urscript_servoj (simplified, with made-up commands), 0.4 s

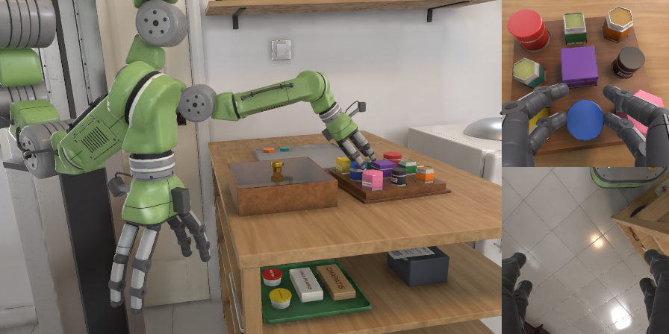R joints 10 -24 74 65 114 155 13, 451 -267 927, 0 0 -100, -1 100 0, 126, tips 18 -74 147, 18 74 147, -18 74 147, -18 -74 147. L joints 25 -29 87 45 17 -80 124, 549 443 935, 47 33 -82, 58 -82 0, 37, tips 18 26 146, 18 -26 147, -18 -28 147, -18 29 147. Torso joints 728. Base. Camera 830 -648 1226, -49 83 -27, 87 50 -4
right: servoj([0.1829, -0.4133, 1.2909, 1.1368, 1.9875, 2.7019, 0.2267])
right: rq_move(0)
right: set_thumb([0.018, -0.074, 0.147])
right: set_index([0.018, 0.074, 0.147])
right: set_middle([-0.018, 0.074, 0.147])
right: set_ring([-0.018, -0.074, 0.147])
left: servoj([0.4355, -0.5096, 1.5182, 0.7844, 0.2902, -1.4045, 2.1620])
left: rq_move(180)
left: set_thumb([0.018, 0.026, 0.146])
left: set_index([0.018, -0.026, 0.147])
left: set_middle([-0.018, -0.028, 0.147])
left: set_ring([-0.018, 0.029, 0.147])
set_torso([0.728])
set_base([0.000, 0.000, 0.0000])

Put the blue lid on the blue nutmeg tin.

right: servoj([0.1818, -0.4116, 1.2913, 1.1348, 1.9865, 2.7027, 0.2269])
left: servoj([0.5253, -0.5046, 1.5012, 0.7917, 0.5052, -1.3993, 1.7861])
left: set_index([0.018, -0.027, 0.147])
left: set_middle([-0.018, -0.009, 0.142])
left: set_ring([-0.018, 0.008, 0.141])
set_base([0.000, 0.000, 0.0002])
